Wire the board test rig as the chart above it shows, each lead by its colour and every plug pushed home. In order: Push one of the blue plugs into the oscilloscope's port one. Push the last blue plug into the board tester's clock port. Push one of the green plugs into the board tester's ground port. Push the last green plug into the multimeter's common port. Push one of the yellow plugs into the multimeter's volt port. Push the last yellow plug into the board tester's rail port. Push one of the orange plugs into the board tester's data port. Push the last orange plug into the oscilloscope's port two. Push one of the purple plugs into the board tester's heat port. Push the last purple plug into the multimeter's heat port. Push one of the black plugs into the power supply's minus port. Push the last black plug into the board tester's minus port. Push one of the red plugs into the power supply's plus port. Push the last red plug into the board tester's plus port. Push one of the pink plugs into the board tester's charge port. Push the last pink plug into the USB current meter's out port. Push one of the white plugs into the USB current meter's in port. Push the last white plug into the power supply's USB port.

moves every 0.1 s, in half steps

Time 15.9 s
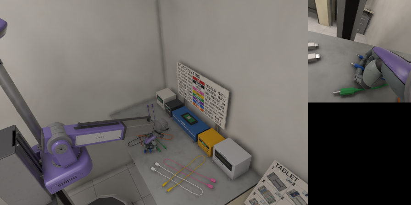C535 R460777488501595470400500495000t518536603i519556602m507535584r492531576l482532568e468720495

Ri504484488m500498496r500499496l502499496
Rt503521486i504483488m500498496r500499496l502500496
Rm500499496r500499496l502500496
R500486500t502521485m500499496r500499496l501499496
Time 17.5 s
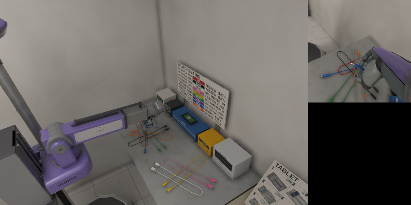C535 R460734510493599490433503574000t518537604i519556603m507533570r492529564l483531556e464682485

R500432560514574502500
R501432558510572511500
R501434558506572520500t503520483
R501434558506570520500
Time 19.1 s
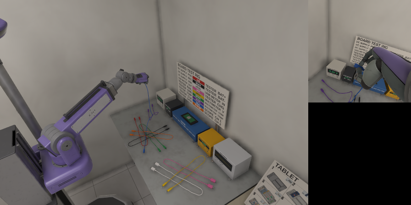C535 R461665554509585551592472529000t518538604i519556603m507533570r492529564l483531556e419640497

R491378524533572509500
R493370514534570507500
R492358503536570508500
R490352493539568512500
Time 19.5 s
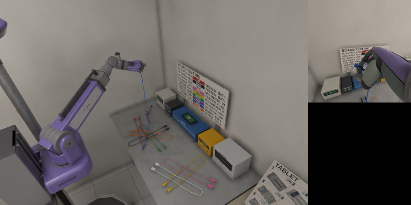C535 R460640557530574560595478479000t518538604i519557603m507533570r492529564l483531556e408624508

R487348489540568513500
R489354490540564515500
R489364490538558514500
R493378492535552515500
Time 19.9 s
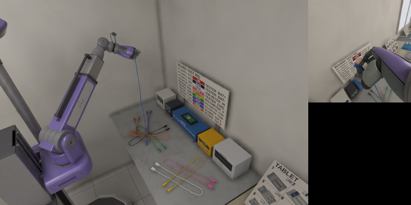C535 R459612555548562562580498440000t518538604i519557603m507533570r492529564l483531556e402601518

R493394492532544513500
R496416494525534512500
R496436494518524509500
R500456496513516506500
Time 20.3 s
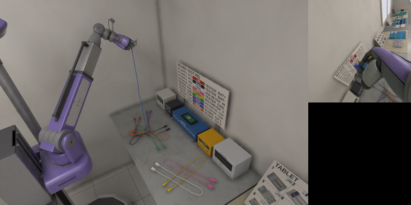C535 R458597554557556560565514425000t518538604i519557604m507533570r492529564l483531556e401584524

R499478497
hold
hold
hold
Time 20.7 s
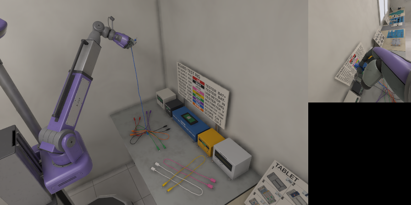C535 R458596554558556560563516424000t518538604i519557604m507533570r492529564l483531556e401581525

hold
hold
hold
hold
hold
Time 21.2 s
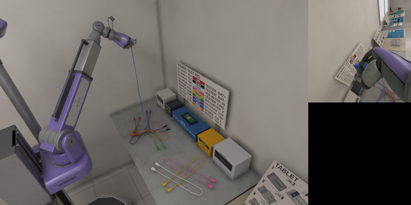C535 R458596554558556560563516424000t518538605i519557604m507533570r492529564l483531556e401581525

R503482508503500499500
R506466520504500497500t502520481i504483488
R507452528506500496500
R507448532506500496500
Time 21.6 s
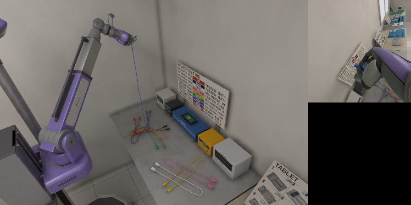C535 R459590558559554561563516424000t518538605i519557604m507533570r492529564l483531556e402577529

R507448532508500497500
R507448532508500497500
R505454527508498497500
R503462521
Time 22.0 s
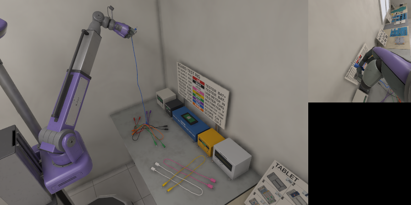C535 R460581564559550563564519425000t518538605i519557604m507533570r492529564l483531556e403569534

R502478510
R501490503
R500498496501500498500
R500498496
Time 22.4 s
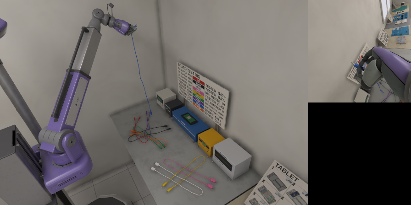C535 R460578566559549564564519426000t518538605i519557604m507533570r492529564l483531556e403567536

hold
hold
hold
hold
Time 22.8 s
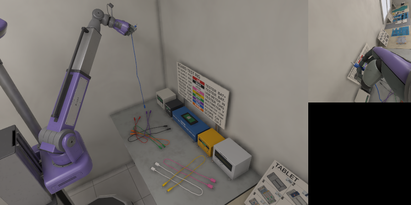C535 R460578566560549564564519426000t518538605i519557604m507533570r492529564l483531556e403567536

hold
hold
hold
hold
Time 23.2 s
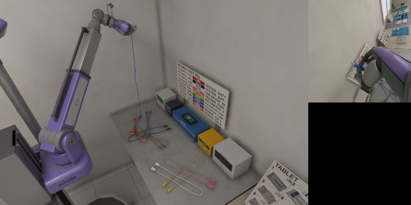C535 R460578566560549564564519426000t518538605i519557604m507533570r492529564l483531556e403567535

Rt502520480i504483489
hold
hold
hold
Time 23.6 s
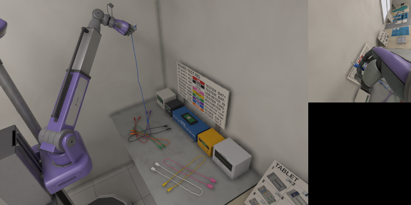C535 R460578566560549564564519426000t518538605i519557604m507533570r492529564l483531556e403567535

hold
hold
hold
hold
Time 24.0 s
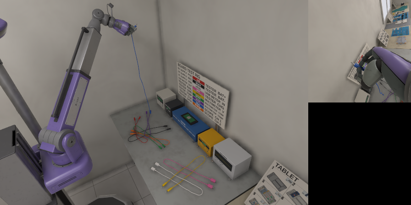C535 R460578566560549564564519426000t518538605i519557604m507533570r492529564l483531556e403567535

hold
hold
hold
hold
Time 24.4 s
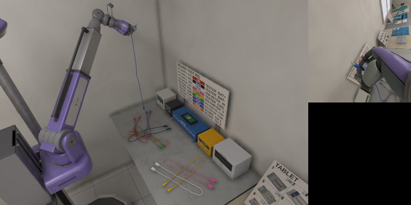C535 R460578566560549564564519426000t518538605i519557604m507533570r492529564l483531556e403567535

hold
hold
hold
hold
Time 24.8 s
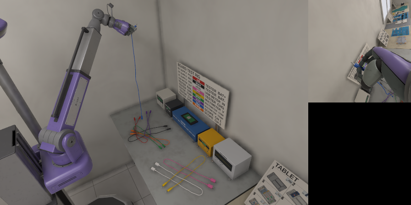C535 R460578566560549564564519426000t518538605i519557604m507533570r492529564l483531556e403567535

hold
hold
hold
Rt501521479
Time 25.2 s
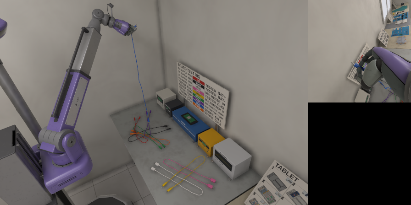C535 R460578566560549564564519426000t518538605i519557604m507533570r492529564l483531556e403567535

hold
hold
hold
hold
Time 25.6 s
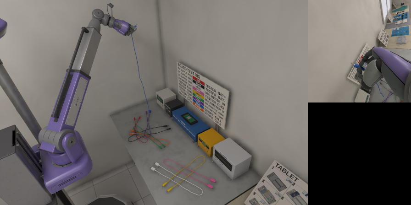C535 R460578566560549564564519426000t517538604i519557604m507533570r492529564l483531556e403567535

hold
hold
hold
hold
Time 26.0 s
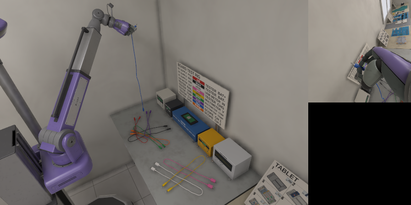C535 R460578566560549564564519426000t517538604i519557604m507533570r492529564l483531556e403567536

hold
hold
hold
hold
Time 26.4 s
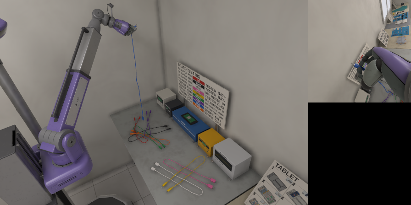C535 R460578566560549564564519426000t517538604i519557604m507533570r492529564l483531556e403567535

hold
hold
hold
hold
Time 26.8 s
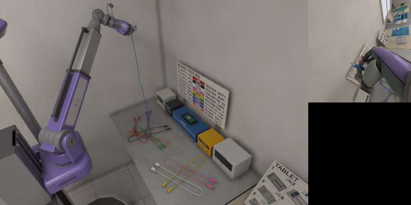C535 R460578566560549564564519426000t517538604i519557604m507533570r492529564l483531556e403567536

hold
hold
hold
Ri503483490
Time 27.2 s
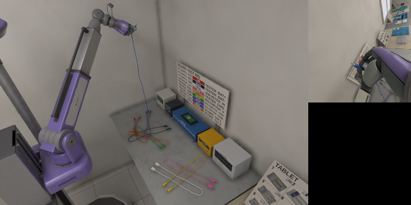C535 R460578566560549564564519426000t517538604i519557604m507533570r492529564l483531556e403567535

hold
hold
hold
hold
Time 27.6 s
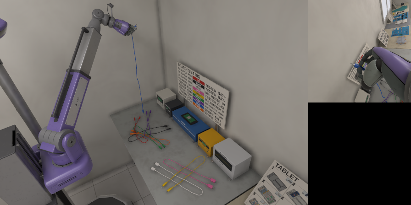C535 R460578566560549564564519426000t517538604i520557604m507533570r492529564l483531556e403567535

hold
hold
hold
hold
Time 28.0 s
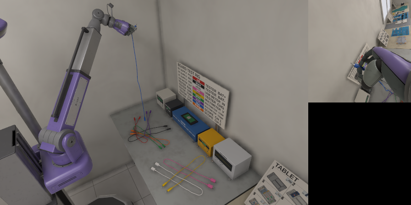C535 R460578566560549564564519426000t517538604i520557604m507533570r492529564l483531556e403567535

hold
hold
hold
hold
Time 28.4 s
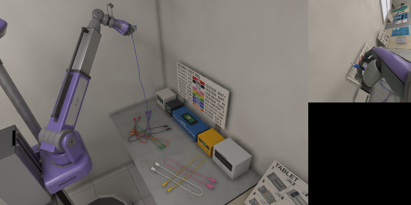C535 R460578566560549564564519426000t517538604i520557605m507533570r492529564l483531556e403567535

hold
hold
hold
hold
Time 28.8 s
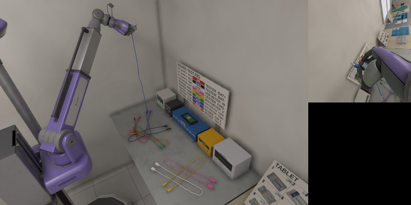C535 R460578566560549564564519426000t517538604i520557605m507533570r492529564l483531556e403567535

hold
hold
hold
hold
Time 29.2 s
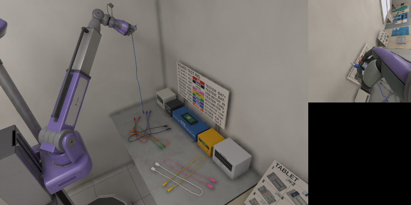C535 R460578566560549564564519426000t517538604i520557605m507533570r492529564l483531556e403567535

hold
hold
hold
Rt504521478
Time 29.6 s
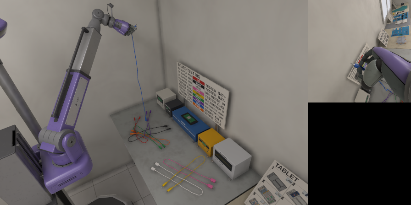C535 R460578566560549564564519426000t517538604i520557605m507533570r492529564l483531556e403567535

hold
R500500491
R499504469499502502500
R499508442496504505500
